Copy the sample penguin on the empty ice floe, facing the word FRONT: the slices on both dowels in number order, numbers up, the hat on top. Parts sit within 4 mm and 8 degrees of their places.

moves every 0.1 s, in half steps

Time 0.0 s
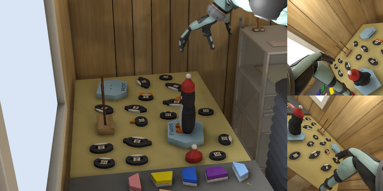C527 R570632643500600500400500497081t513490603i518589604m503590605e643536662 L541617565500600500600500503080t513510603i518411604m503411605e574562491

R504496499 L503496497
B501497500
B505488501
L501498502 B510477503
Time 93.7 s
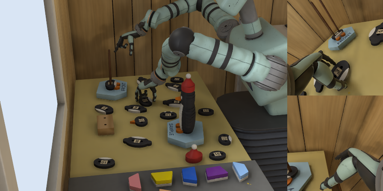C527 R473670692472583452413500550051t513494605i513580606m505537562e568625742 L497698630501598518600500496040t513495605i513424606m505462553e530610562

R548538395486460506500 L502450494m500502506
R552536393484458506500 L500434478m500501506
R552534393484458504500 L499426456502500498500i500499500m500500505
R550532393486460502500 L497422434
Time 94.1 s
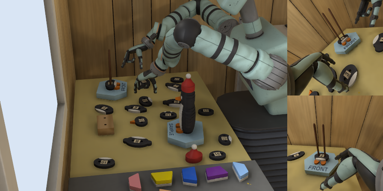C527 R483679669486576437402500522051t513494605i513580606m505537562e565629742 L497685626501598518600500496046t513501605i513421606m505464560e534601555

R551532389486462502500 L496424416504500500500m500500502
R549532387486466500500 L496428406506500500500
R545534389488472500500 L498430402508500498500m500500501e550478397
R536538401490476500500 L502434400510500498500e560486393
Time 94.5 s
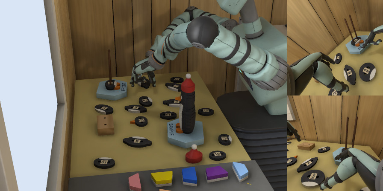C527 R493686645502570429400500497051t513495605i513580606m505537562e555643739 L496669606501597523600500496047t513501605i513420606m505464562e544594532

R530542419492482500500 L506438398514500500500e566500391
R519536448496488500500 L510442394516500498500e572516390
R511526476 L514446392518500498500e580526394
R506514492 L520452392518500498500
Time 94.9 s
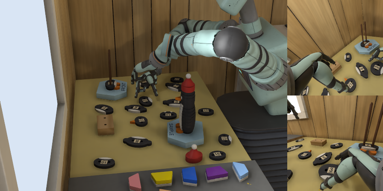C527 R498695632510567427401500487051t513495605i513580606m505537562e549655734 L497657584501594535600500495047t513501605i513420606m505463562e561596508

L524456395518500498500
L524462399516500498500
L524470407514500498500
L520478428512500498500
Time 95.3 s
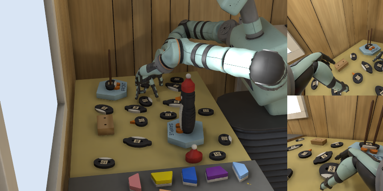C527 R498695632510567427401500487051t513495605i513580606m505537562e549656734 L502648563502588547600500496047t513501605i513420606m505463562e580606491

L513484452508500498500
L509490476
L504496494
L502498500500500500500
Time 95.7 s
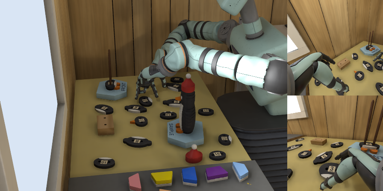C527 R498695632510567427401500487051t513495605i513580606m505537562e549656734 L503647556502587550600500496047t513501605i513420606m505463562e585610488

hold
hold
hold
L502496502
R502498502
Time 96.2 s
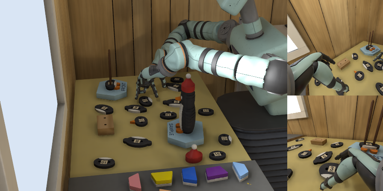C527 R498695632510567427401500487051t513495605i513580606m505537562e549656734 L503647556502586550600500496047t513501605i513420606m505463562e585610488

hold
hold
hold
R500508500t500505500i500500499
R498520500t500511500i500494499
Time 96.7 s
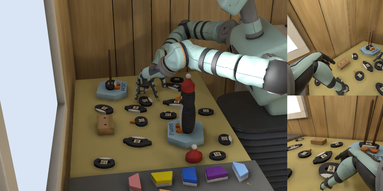C527 R497696632510567427401500487050t513496605i513579607m505537562e549656733 L503647556502586550600500496047t513501605i513420606m505463562e585610488

R498518500t500511500i500494499
Rt500510499
R502500500t500503500i500494499
Rt500503500i500498500
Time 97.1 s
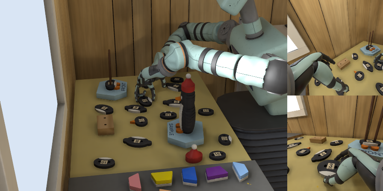C527 R497699632510567427401500487034t513508604i513573606m505537562e549658733 L503647556502586550600500496047t513501605i513420606m505463562e585610488

Rt499500500i500501500
Rt500506500i500498500m500500499
Rt500509500i500492500m500500497
Rt500511499i500490499
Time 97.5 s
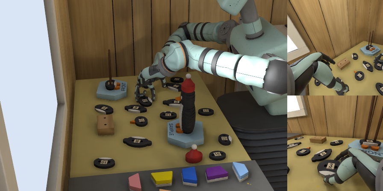C527 R497699632510567427401500487033t513509605i513572606m505537560e549658733 L503647556502586550600500496047t513501605i513420606m505463562e585610488

Rm500500497
R502494502t500511499i501489499m500500497
R500472502
R496444502500502500500t500511499m500500497
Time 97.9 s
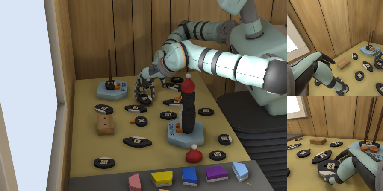C527 R496695633509567427401500487032t513509605i513571605m505537557e549657733 L503647556502587550600500496047t513501605i513420606m505463562e585610488

R484418508500504500500e490436504
R470398513500504500500
R458388519500506500500m500500498
R449388525500508500500
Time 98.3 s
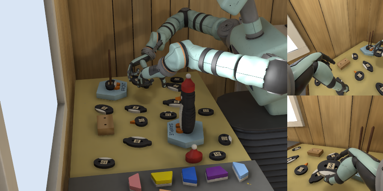C527 R489674636506568427400500492032t513509604i513571605m505537555e548641734 L503647556502586550600500496047t513501605i513420606m505463562e585609488

R441392529500510500500
R435396531498512500500m500501498
R429402532498512500500
R423410534500512502500
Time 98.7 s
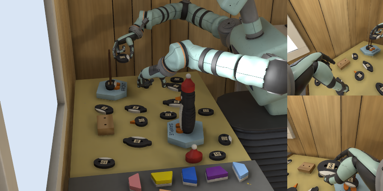C527 R473652643500567426400500500032t513509604i513571605m505538553e546631732 L503647556502587550600500496047t513501605i513420606m505463562e585609488

R413426538500514502500
R407442542500518500500
R411468542500518500500
R425490538500514502500
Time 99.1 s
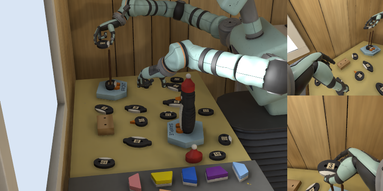C527 R453642653493567426401501511032t513509604i513571605m505538552e539630726 L503647556502587550600500496047t513501605i513420606m505463562e585609488

R457504527500510502500
R486512518500508502500
hold
hold
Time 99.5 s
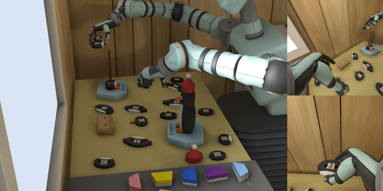C527 R449643656489567426401500515032t513509604i513571605m505538552e538631725 L503646556502587550600500496047t513501605i513420606m505463562e585610488

R502500500
hold
hold
hold
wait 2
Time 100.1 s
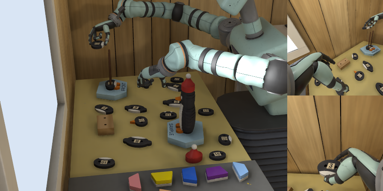C527 R449644656489567427401500515032t513509604i513571605m505538552e538631725 L503647556502586550600500496047t513501605i513420606m505463562e585610488

hold
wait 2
R518500502500498500500
R532506503500494500500
R544508503500492500500
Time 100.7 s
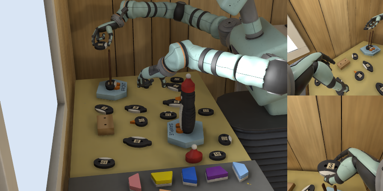C527 R454645656491567426401500513032t513509604i513571605m505538552e540631727 L503647556502586550600500496047t513501605i513420606m505463562e585610488

R548510505500492500500
R538512505500492500500
R524514503
R512514500
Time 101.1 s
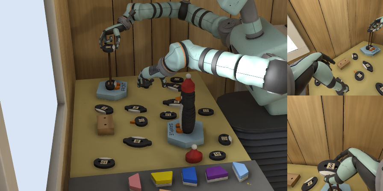C527 R460649657493567426400500509032t513509604i513571605m505538552e545632732 L503647556502586550600500496047t513501605i513420606m505463562e585609488

R504516500
R502526500
R502538502
R500554502500502500500e500516502
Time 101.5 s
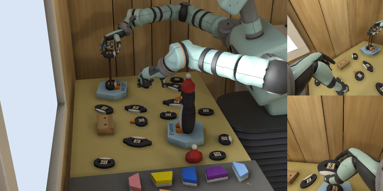C527 R460656657494567426400500509032t513509604i513571605m505538552e546634732 L503647556502587550600500496047t513501605i513420606m505463562e585609488

R500568502
R502572504502504500500
R502574504
R502574502500504500500
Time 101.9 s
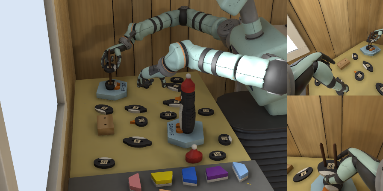C527 R460673658492568427401500511032t513509604i513571605m505538552e546639733 L503647556502586550600500496047t513501605i513420606m505463562e585610488

R500570502
R500560502500502500500
R502548502500502500500t501511499
R502532502
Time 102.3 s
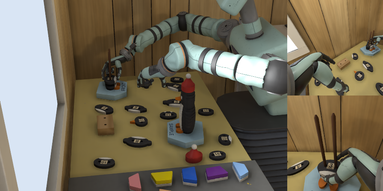C527 R460686658491567427401500512032t513509604i513571605m505538552e545645732 L503647556502587550600500496047t513501605i513420606m505463562e585610488

R502518500
R502508498
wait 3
Rt500508500i500492500
Rt500503500i500497500
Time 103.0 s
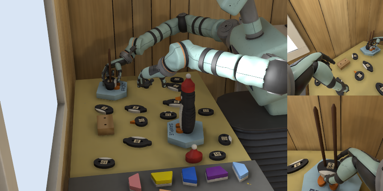C527 R460688658491567427401500513034t514508605i513572605m505538552e545647732 L503647556502587550600500496047t513501605i513420606m505463562e585610488

Rt500499500i500501500
Rt500499500i500501500
R504494504t500498500i500502500
R504490510t500498500i500502500
R505478524t500494500i500505500m500500502
R509466540t500489500i500510500m500499505
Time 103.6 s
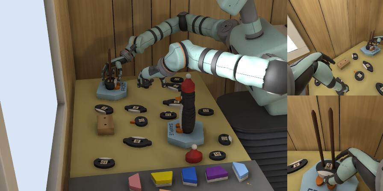C527 R460686661491567427401500513038t513506605i513575605m505538553e547645733 L503647556502586550600500496047t513501605i513420606m505463562e585610488

R511458550t500488500
R507450548502500500500t499491500i500507500m500500505
R499434524508494500500m500500505
R492414494514490498500
